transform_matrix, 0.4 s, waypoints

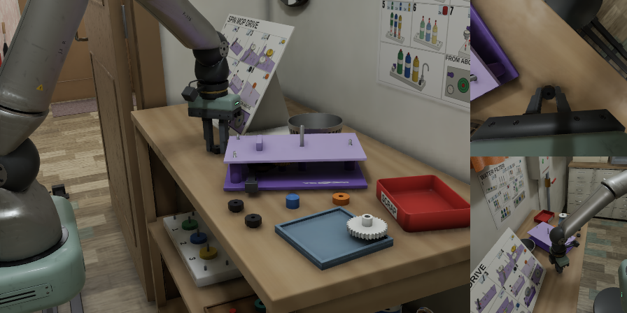R 472 126 818, 0 0 -100, -68 74 0, 25. Base. Camera 128 -935 1214, 32 88 -35, 93 -36 -5
matrix: -0.737 -0.676 0.000 0.472 -0.676 0.737 0.003 0.126 -0.002 0.002 -1.000 0.818; gripper: 0.025
base: 0.000 0.000 0.000

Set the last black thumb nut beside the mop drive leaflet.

matrix: -0.735 -0.678 0.001 0.472 -0.678 0.735 0.003 0.126 -0.003 0.002 -1.000 0.815; gripper: 0.040
